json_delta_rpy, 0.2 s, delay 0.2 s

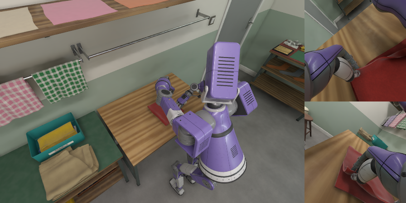R 380 -121 37, 0 26 -97, -1 97 26, 4, tips 14 39 124, 21 58 126, 4 58 125, -12 56 121. L 548 -143 38, 0 21 -98, -1 98 21, 0, tips 18 -43 123, 21 -60 126, 4 -53 123, -13 -57 121. Base. Camera -122 562 1052, 52 -40 -75, -59 -81 2

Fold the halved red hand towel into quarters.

{"right": {"position": {"x": 0.3, "y": -3.5, "z": 0.3}, "rotation": {"roll": -2.3, "pitch": -0.3, "yaw": 0.0}, "grip": 0.22, "thumb": {"thumb_x": -0.3, "thumb_y": -1.3, "thumb_z": -0.2}, "index": {"index_x": 0.1, "index_y": 2.3, "index_z": 0.0}, "middle": {"middle_x": 0.0, "middle_y": 2.8, "middle_z": -0.1}, "ring": {"ring_x": 0.0, "ring_y": 2.9, "ring_z": 0.0}}, "left": {"position": {"x": 0.3, "y": -1.4, "z": 1.4}, "rotation": {"roll": -1.8, "pitch": 0.2, "yaw": 0.0}, "grip": 0.23, "thumb": {"thumb_x": 1.1, "thumb_y": 0.2, "thumb_z": -0.2}, "index": {"index_x": 0.0, "index_y": -2.8, "index_z": -0.1}, "ring": {"ring_x": 0.0, "ring_y": -2.8, "ring_z": 0.0}}}
